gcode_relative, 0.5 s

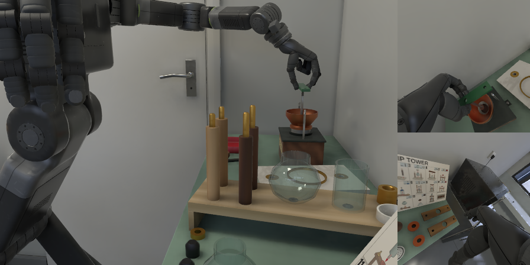R 288 -500 348, 0 0 -100, 50 -87 0, 96, tips 15 -12 123, 21 106 124, 4 106 125, -13 107 122, -28 104 102. L 586 279 240, 4 0 -100, -100 0 -4, 18, tips 15 -30 124, 24 -63 125, 6 -63 125, -10 -43 56, -22 -41 51. Base. Camera 440 -759 377, -15 95 -26, 99 15 -3

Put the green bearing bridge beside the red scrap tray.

T2 G91 G1 X-2.8 Y1.9 Z12.4 A0.0 B0.0 C0.0 S3.3
